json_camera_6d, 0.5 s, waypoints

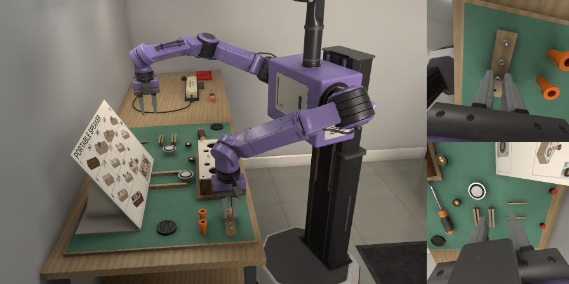R -249 -123 1442, 4 89 45, -97 13 -18, 36. L 48 211 1119, 4 89 45, -100 6 -3, 18. Base. Camera 732, -4 -89 -45
{"right": {"position": [-0.249, -0.123, 1.442], "rotation": [0.224, 0.430, -0.875, -0.974, 0.134, -0.184], "gripper": 0.036}, "left": {"position": [0.048, 0.211, 1.119], "rotation": [0.053, 0.446, -0.894, -0.998, 0.062, -0.028], "gripper": 0.018}, "base": [0.000, 0.000, 0.000]}

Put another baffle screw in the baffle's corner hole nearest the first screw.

{"right": {"position": [-0.249, -0.123, 1.442], "rotation": [0.222, 0.430, -0.875, -0.974, 0.132, -0.182], "gripper": 0.036}, "left": {"position": [0.047, 0.210, 1.119], "rotation": [0.053, 0.446, -0.894, -0.998, 0.062, -0.028], "gripper": 0.006}, "base": [0.000, 0.000, 0.000]}
